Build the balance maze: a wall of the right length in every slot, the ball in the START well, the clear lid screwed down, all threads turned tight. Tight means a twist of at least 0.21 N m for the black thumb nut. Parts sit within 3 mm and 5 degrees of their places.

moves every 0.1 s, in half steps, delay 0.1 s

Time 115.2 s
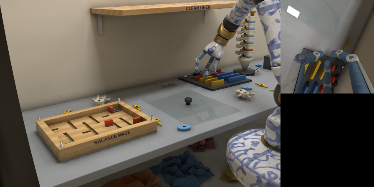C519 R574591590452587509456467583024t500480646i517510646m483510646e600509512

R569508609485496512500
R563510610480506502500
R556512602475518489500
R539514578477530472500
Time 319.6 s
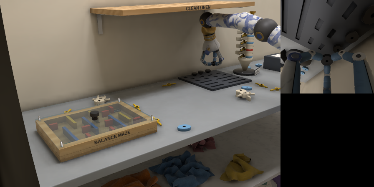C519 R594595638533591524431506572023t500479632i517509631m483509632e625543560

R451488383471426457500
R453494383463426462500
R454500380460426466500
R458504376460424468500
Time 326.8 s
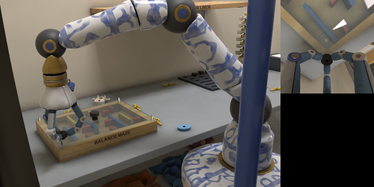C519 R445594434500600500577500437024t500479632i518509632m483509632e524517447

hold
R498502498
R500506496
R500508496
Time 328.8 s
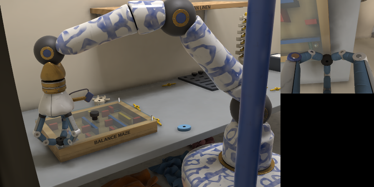C519 R444598433500600499464499407024t500479631i518510631m483510631e523518440

R500502502500616498500t500504498i494497497m506495496
R500502504500616498500i493497497m507495496
R502502504502616498500
R502502504502616498500t500504498i492497497
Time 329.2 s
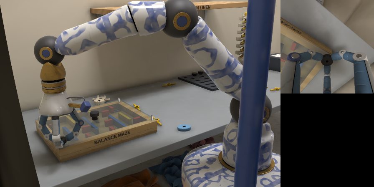C519 R444598433500600499409500458024t500479631i518510631m483509631e523518436

R502502504500616500500e503504473
R502502504500616500500
R502502502500616498500
R502504502500616498500
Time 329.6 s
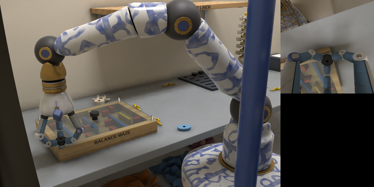C519 R444598433500600499416501554024t500479631i518510631m484510631e524519431

R502504502500616498500i493498497
R504502502502616498500
R504502502502616498500e503508470
R504504502500616500500
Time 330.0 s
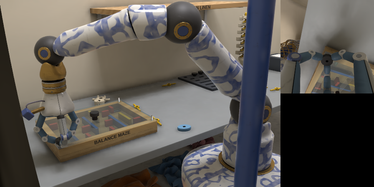C519 R444598433501600500477501597024t500479631i518509631m484509631e524521426

R502504500500616500500
R502504500500616498500
R502504500500614498500
R502504500502614498500e499516470
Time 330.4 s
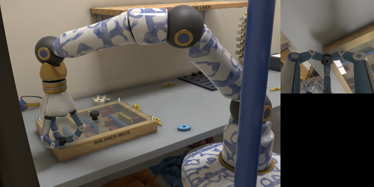C519 R444598433500600499561501579024t500479631i518509631m484509631e524523421

R502504500502600498500t500503498i495499498m504497497
R500502500500518500500t500501499i498500499m502499499
R500502500500430500500t500499500i501500500m500501500
R500502500500390500500t500499500i502500500m500501500
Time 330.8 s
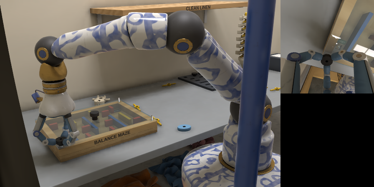C519 R444598433500600500586500552025t500478631i518510631m483509631e523524420

R500500500500380502500t500498500i502501500m499501500
R500500502498380502500t500498500i502501500m498501500e502488522
R500498502498382500500
R500500500500382500500m499501500
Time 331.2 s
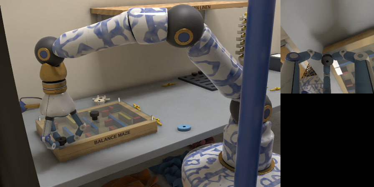C519 R444598434500600499513500599029t500476631i520511631m481510631e523521425

R500498500500382502500m499501500
R500498500498382502500t500500501i501501501m498502501
R500500500498384500500
R500500500500384500500t500500501i501501501e500496518
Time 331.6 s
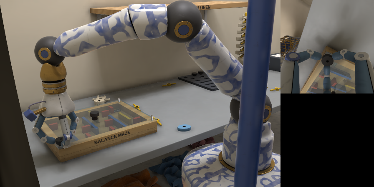C519 R444599433501600499423501564032t500475632i521511632m479511632e523519431

R500498500500382502500
R502500500500382502500
R502500502500384500500
R500498500500384500500m499501500
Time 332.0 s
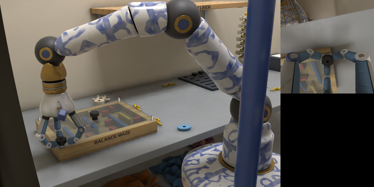C519 R444599433500600500400500490033t500475633i522512632m479512632e524518435

R498498500498382500500e498500518
R500500500498382500500
R500500500500382502500
R500500502500382502500
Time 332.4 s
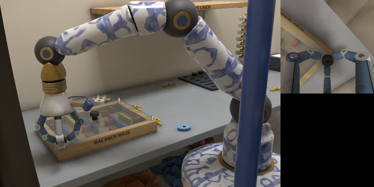C519 R444598433500600499446500416034t500475633i522512632m478513632e523518440

R502500500500384500500
R500500500500384500500
R500498502500382502500t500503500i498499500m502499500e500500516
R500500502498382502500t500505500i496498500m504498500
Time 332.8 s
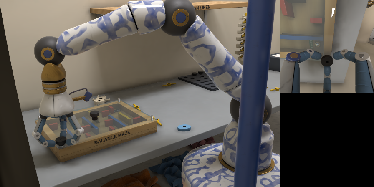C519 R444598433501600500532500405034t500475633i522512632m478513632e523518445

R502500500500392502500t500504500
R500500500500434500500t500501499i498499499m502499499
R500498498500476500500t500505497i493496496m508496496
Rt500510494i488493492m513493491
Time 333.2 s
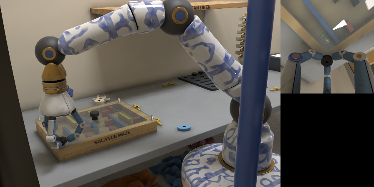C519 R444599433501600500582499443026t500479632i518510631m481511632e522518447

Rt500506497i493496496m508495495
R502498500
hold
R500498500500528500500t500504498i496499498m505497497
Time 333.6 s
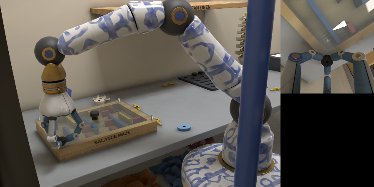C519 R444599433500600500582500443023t500480632i516508631m482510631e522518447

R500496498500576500500t500503498i497500498m504498497
R500496498500606500500m504497498
R500496498500616500500e503498473
R500496500500618498500i495499497m504496497
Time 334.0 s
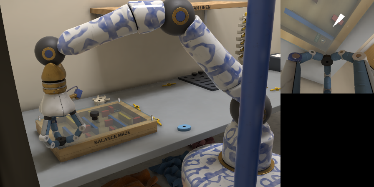C519 R444598433500600500525500403024t500480632i518509631m482511632e523518443

R500498500500618498500
R500498500500618500500
R500498500500618500500
R500498500500618498500
